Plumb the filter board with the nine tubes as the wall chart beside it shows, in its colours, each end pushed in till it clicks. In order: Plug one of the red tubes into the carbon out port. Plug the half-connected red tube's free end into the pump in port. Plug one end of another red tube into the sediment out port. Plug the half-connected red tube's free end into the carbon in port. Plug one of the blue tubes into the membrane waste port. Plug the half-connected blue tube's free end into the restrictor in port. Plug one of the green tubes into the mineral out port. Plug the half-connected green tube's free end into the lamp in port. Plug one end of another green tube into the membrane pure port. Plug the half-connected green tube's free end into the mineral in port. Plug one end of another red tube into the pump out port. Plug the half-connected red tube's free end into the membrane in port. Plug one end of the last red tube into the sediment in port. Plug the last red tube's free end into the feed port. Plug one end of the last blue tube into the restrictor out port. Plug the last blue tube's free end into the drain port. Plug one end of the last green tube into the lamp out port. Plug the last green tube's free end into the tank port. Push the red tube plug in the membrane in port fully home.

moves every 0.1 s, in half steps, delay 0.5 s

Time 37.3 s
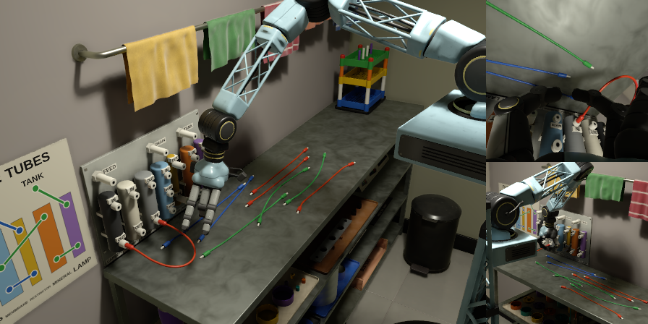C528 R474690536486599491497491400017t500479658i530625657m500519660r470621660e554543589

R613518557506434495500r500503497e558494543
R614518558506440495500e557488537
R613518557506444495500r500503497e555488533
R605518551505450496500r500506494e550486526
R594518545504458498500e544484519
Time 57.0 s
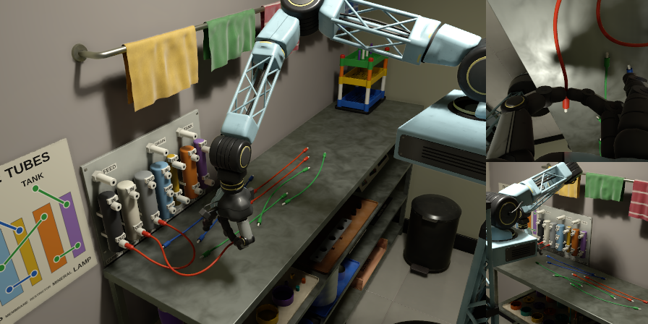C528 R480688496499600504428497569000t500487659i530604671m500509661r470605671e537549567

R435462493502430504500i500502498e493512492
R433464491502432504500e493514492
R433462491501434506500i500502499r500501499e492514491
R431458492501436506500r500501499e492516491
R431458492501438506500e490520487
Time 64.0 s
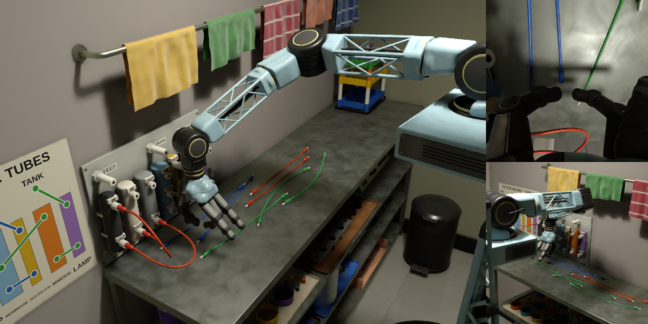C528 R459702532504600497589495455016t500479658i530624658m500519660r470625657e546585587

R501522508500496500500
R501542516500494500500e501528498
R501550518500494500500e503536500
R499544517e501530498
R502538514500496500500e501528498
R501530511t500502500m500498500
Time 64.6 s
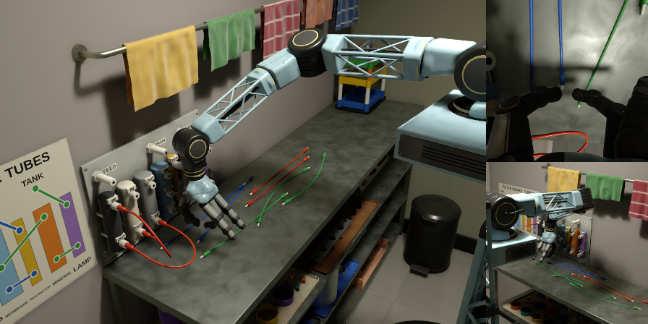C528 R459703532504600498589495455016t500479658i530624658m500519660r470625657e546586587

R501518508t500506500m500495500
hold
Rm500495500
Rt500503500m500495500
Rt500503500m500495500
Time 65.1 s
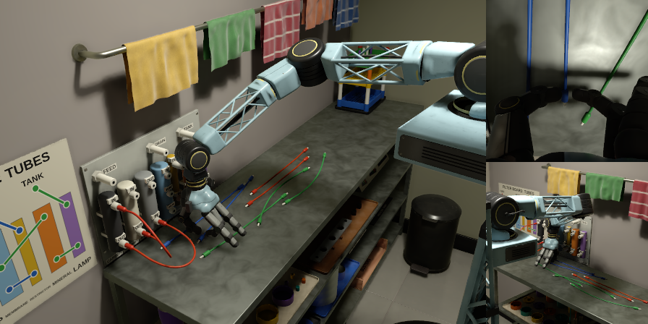C528 R460716537505600498591494460016t500480658i530624658m500519660r470625657e547594587

Rm500498500
Rt500501499i500500499m500496498r500499501
Rt500504497i500497503m500491495r500495504
Rt500506496i500493506m500487493r500492507
Ri500492506r500493506
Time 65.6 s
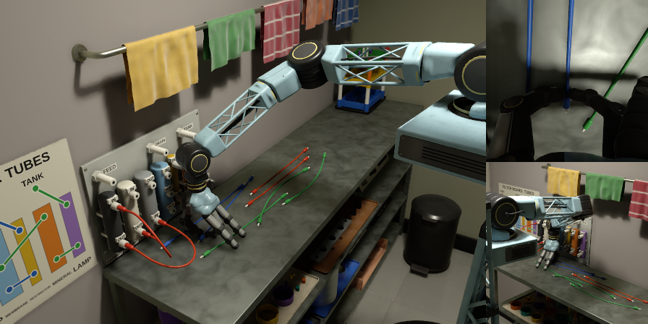C528 R460716537505600498591495460003t500485658i530624658m500512660r470625657e547594587

R500500500t500504498i500491507m500492496r500492506
Rt500502500i500493505m500496498r500492506
R500498500t500503499i500493505m500495497r500493505
R501496498t500504499i500495503m500493497r500492505
R507478498502502501500t500505498i500495503m500492496
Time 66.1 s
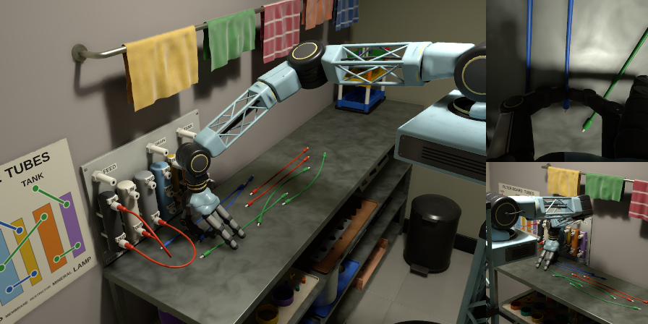C528 R460716537505600498591495460000t500486657i530619662m500509659r470620662e547594587

R516458495502506501500i500495503r500494504
R538436494500514500500t500504498i500494504m500493496r500493504e524450534
R557422491498522499500t500503499i500494503m500494497r500495503e536442548
R575418495498528499500i500497502r500498501e546434556
R589422493497530498500t500504498i500499501m500493496r500498501e556432556
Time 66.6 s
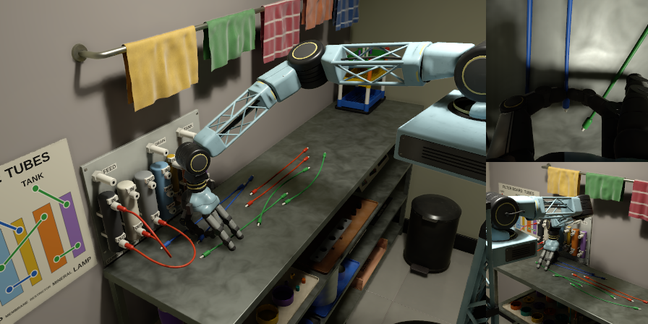C528 R460714537505600498591495459000t500486657i530608670m500510660r470607670e547592588

R595422495497532498500t500505497i500498501m500491495e558428555
R601428494497536498500t500506497i500500499m500490494e560432549
R597426492497540498500i500502499m500489494r500498501e563430546
R595432485497546498500t500507496i500499500m500488493e561442539
R569438470496554499500
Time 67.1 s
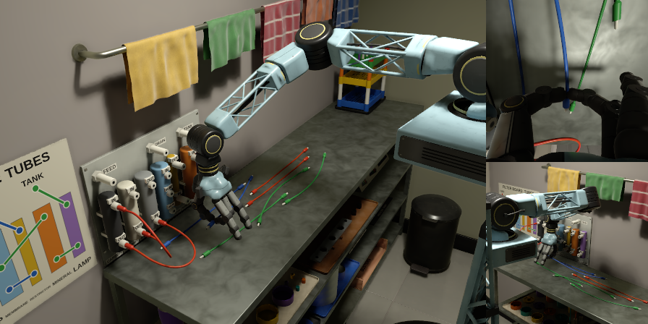C528 R474697535504600497582495443001t500486658i530603673m500510661r470602674e557575600

R542452456494560498500i500499500r500498500
R491476440494560498500i500497501e474486475
R441502429497554498500i500496502r500498501e439516455
R411524429497544498500r500497501e418536439
R401534438497536500500i500496502e421540436
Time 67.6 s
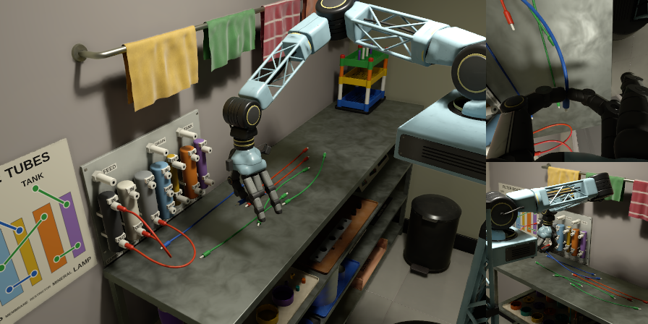C528 R501676531501600493550494414000t500487658i530600674m500509660r470599675e572558611

R398538449498534503500e428544436
R395540456498534503500e435544437
R392540477498538503500e444544441
R392540505499544504500e460546457
R415530551499542504500e487536487
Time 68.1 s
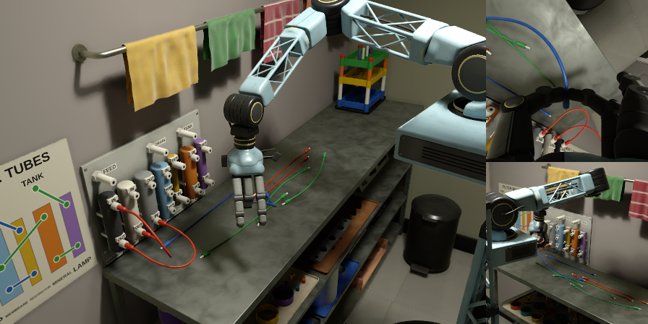C528 R486677513498600491505491401000t500487658i530596676m500509660r470595676e558561599

R445522591499538504500e512516517
R463522603499534504500e525512532
R469528592499530504500e519518525
R472534562500524503500e507526511
R477534536500518503500
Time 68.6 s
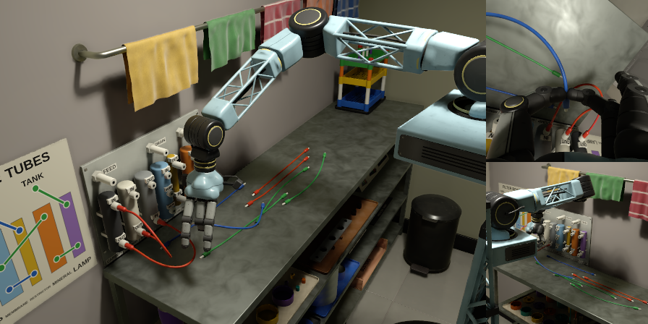C528 R459688512494599491468490406000t500487658i530595676m500509660r470594676e545573586

R487522517
R496510505502502501500
Ri500499500m500489494
Rt500504498m500493496
Rt500503499m500494497
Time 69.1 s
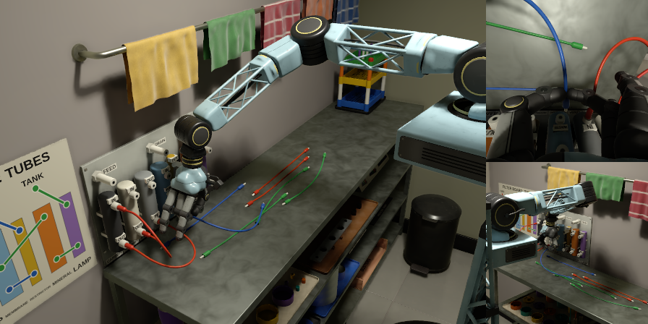C528 R451694531490599492446488416000t500487658i530595677m500509660r470594676e548578590

Ri500502499r500502500
R499496502500502500500i500503499r500502499
R492486507500506500500r500502499
R487482510500506500500t500504498i500502499
R488490509500504500500
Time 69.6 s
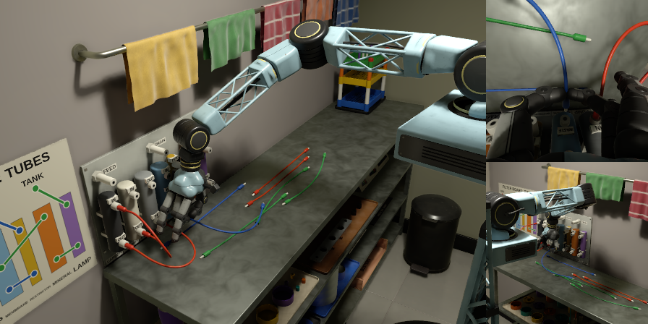C528 R450696532489599493444488418000t500486658i530594677m500510661r470594676e548579589

R491502505
R492506507r500501500
R492504507502500504500
R492500507504500508500
R492496507507502511500
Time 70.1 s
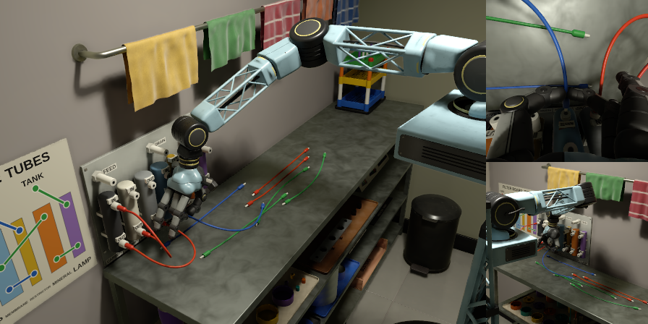C528 R447694534489599494442488420000t500486658i530597675m500510661r470597675e547577589

R491494508510502513500m500493496e500482500
R487494510510502513500t500505497i500499500m500492495r500499500
R486496515505502509500t500506497m500491495r500498501
R485496516504500505500i500498501m500489494r500498501
Rt500507496m500488493r500498501
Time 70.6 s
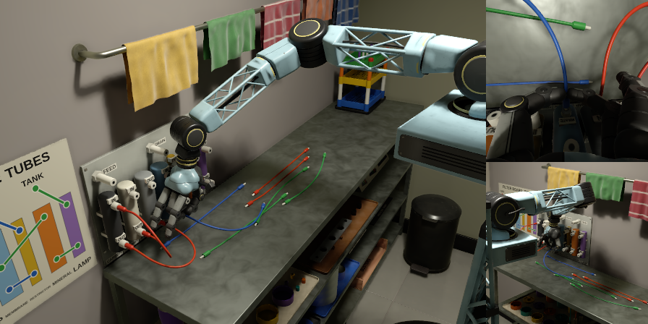C528 R445695535484599496441488420000t500486658i530597675m500510661r470598675e547576589

Rt500508495m500487492
hold
hold
hold
R499496504
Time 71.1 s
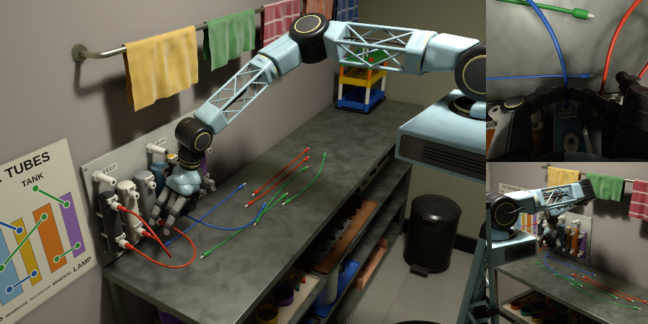C528 R443695537478597502442488420001t500486658i530595676m500510661r470596676e547574588

R504496498
R504496498
hold
Rr500499500
hold
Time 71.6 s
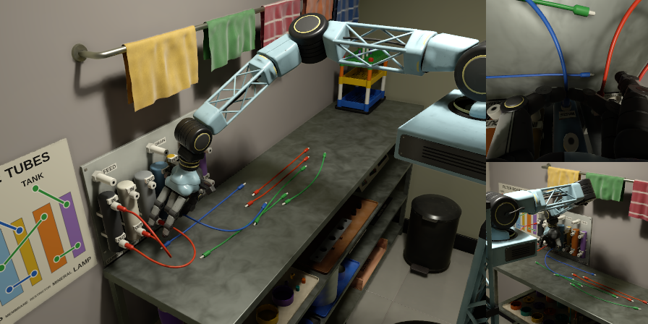C528 R443695537478597502442488420001t500486658i530595676m500510661r470595676e547574588

hold
Rt500504496i500507496m500492494r500508496
R502496501t500498498i500517491m500501497r500517491
Rt500493500i500522487m500508499r500523487
Rt500493500i500520487m500509499r500517489
R502496501i500514489r500515489
R503496500500502500500i500508493m500503500r500506495
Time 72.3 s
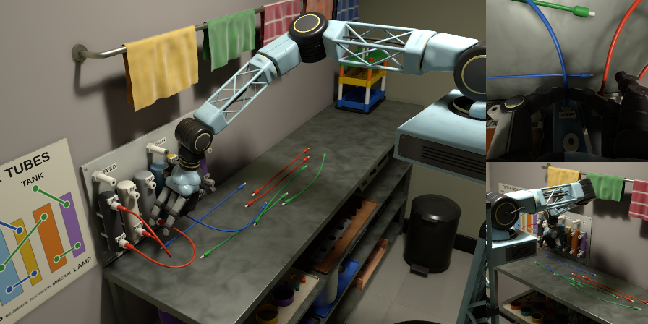C528 R444695537478597502442488420000t500486658i530596676m500510661r470596676e547574588

R519480495500504500500t500499500r500509492
R541462493498510499500i500505496r500505496e521464522
R569460508498522496500r500503497e533456533
R592476525498534493500i500504496e544454542
R602496541498546493500i500501499e548462545
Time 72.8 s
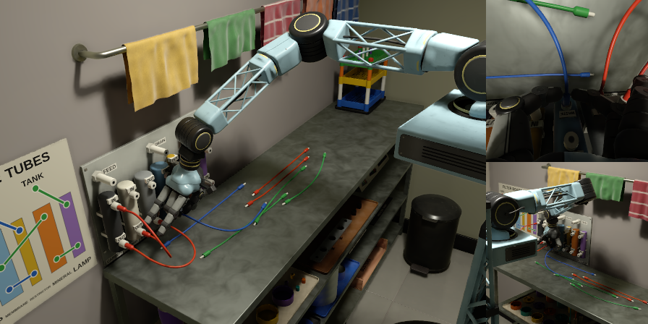C528 R444694537478597502441488420016t500479658i530621660m500519660r470620661e547573588

R607512555495554494500e553474549
R606520562493558492500e558486553
R603520567492560491500e561492552
R600522570492562491500e565498553
R598524573491564493500e571506555
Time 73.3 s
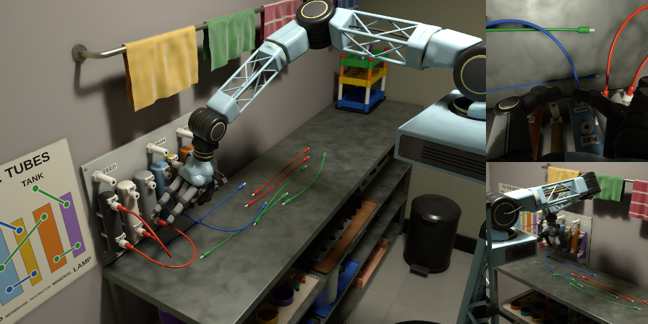C528 R463687541481598506423489438017t500479658i530625657m500519660r470625657e556562597

R594528575491564495500e577508554
R590532577491562495500e579508551
R580534573491558495500e576514546
R569532568492552497500e574516542
R552528553494540498500e555516530
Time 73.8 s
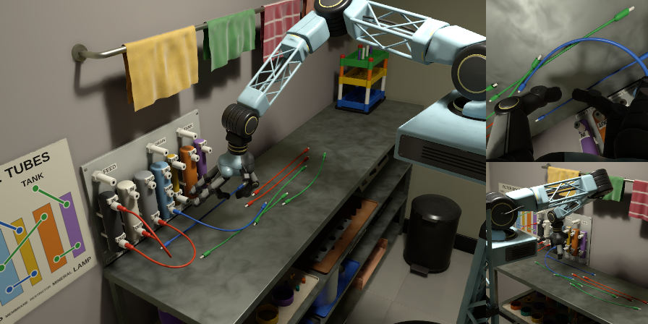C528 R489692557490599507402491485017t500479658i530625657m500519660r470625657e574559612

R535522537496530499500e538514519
R517512518499516502500
R506504505500504500500
hold
hold
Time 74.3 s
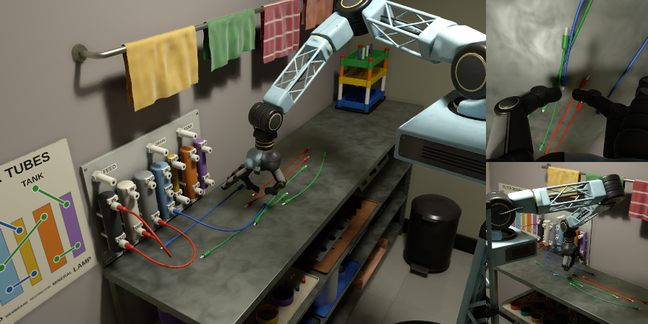C528 R512701577495600503409495541017t500479658i530625657m500519660r470625657e594563624

R486498476
R470498451e458508483
R456500426499500502500e446516476
R447502411e430522466
R443506400497500500500e421526459
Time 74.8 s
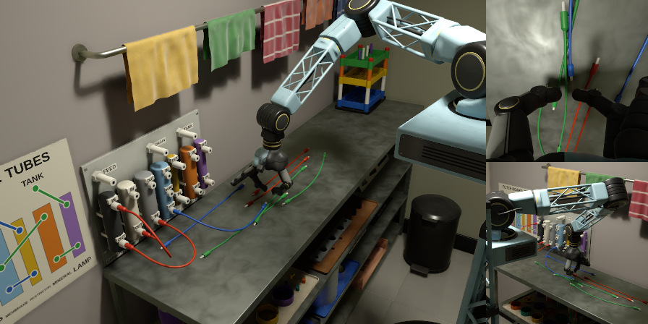C528 R514703580495600502412495548017t500479658i530625657m500519660r470625657e597564626

R440514398497502500500e418534452
R445532407e426544455
R456540426498500503500
R474542455
R489542481
